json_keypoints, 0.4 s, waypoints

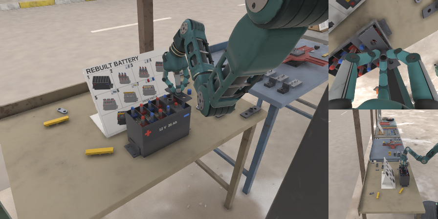R 523 -55 205, -6 -10 -99, -75 -65 11, 16, tips 0 -16 151, 15 8 151, -14 8 152. Base. Camera -183 312 664, 75 -33 -57, -40 -92 1
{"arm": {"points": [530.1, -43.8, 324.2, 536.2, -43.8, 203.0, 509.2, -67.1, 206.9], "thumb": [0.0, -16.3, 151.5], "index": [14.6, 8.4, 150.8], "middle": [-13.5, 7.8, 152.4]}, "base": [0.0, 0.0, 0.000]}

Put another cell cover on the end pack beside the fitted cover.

{"arm": {"points": [529.8, -43.8, 305.9, 534.7, -45.1, 185.0, 510.5, -65.9, 188.5], "thumb": [1.0, 7.3, 137.2], "index": [-16.5, -13.6, 123.8], "middle": [13.7, -3.9, 134.6]}}
